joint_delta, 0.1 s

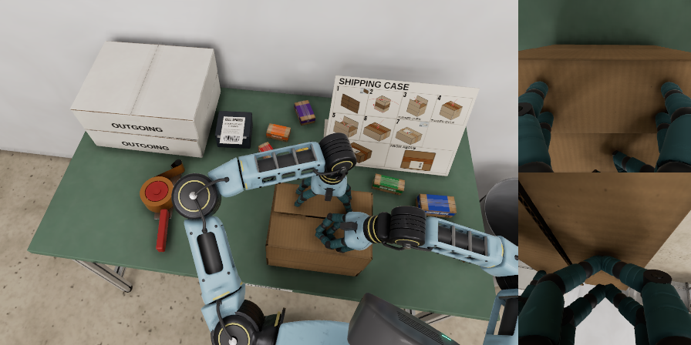R joints 83 26 -67 122 -93 70 85, 343 98 217, 6 65 -76, -98 -11 -17, 0, tips 18 -7 130, 19 2 128, -19 5 131, -19 -4 131. L joints 118 37 -99 102 -67 93 -19, 438 118 210, 0 0 -100, 12 -99 0, 112, tips 19 66 131, 19 -66 131, -19 -67 131, -19 67 131. Torso joints 570. Base. Camera 0 157 1062, 48 15 -86, 25 -97 -2

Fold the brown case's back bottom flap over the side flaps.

R501497501497502501501500t500519489i500477485m500470479r500529480 L500497500492501503495500t500500500i500500500m500502501r500498500 B500500500
